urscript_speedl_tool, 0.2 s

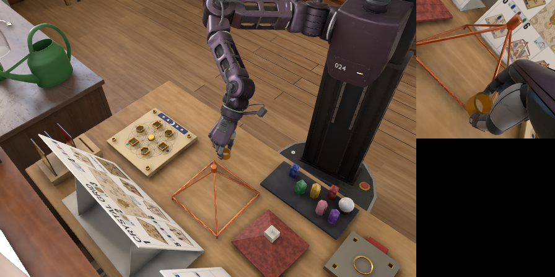R 14 803 659, 0 100 1, -59 0 -81, 15, tips 13 20 104, 12 58 105, 5 37 54, -8 35 48, -18 35 43. Base. Camera 881, -3 75 67, 100 5 0

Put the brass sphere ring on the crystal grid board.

speedl(in_tool([-0.235, 0.044, 0.009, -0.04, -0.02, 0.43]), a=5)
rq_move(254)
set_thumb([0.000, 0.000, 0.000])
set_index([0.000, 0.000, 0.000])
set_middle([0.000, 0.000, 0.000])
set_ring([0.000, 0.000, 0.000])
set_little([0.000, 0.000, 0.000])
set_base([0.000, 0.000, 0.00])
